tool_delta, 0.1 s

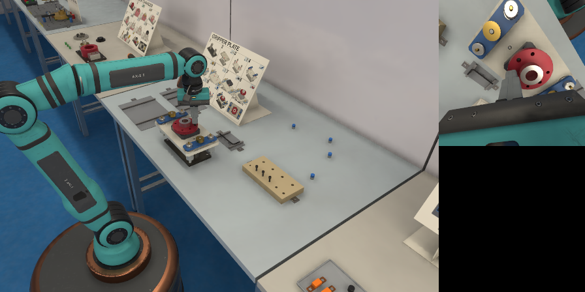R -95 708 1121, 0 100 0, -100 0 -6, 0. Base. Camera 1700, 0 59 80, 100 1 0

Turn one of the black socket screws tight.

R500500500500500427500 B500500500
